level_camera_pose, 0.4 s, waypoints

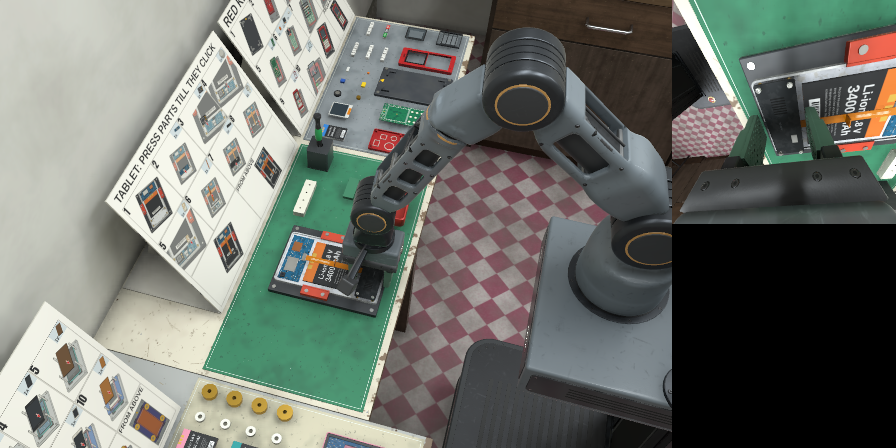R 51 1091 720, 0 100 0, -96 0 28, 50. Base. Camera 1121, -1 80 60, 100 1 0
R513773430500600500404500528050 B500500500

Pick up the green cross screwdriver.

R511763435500600500406500535047
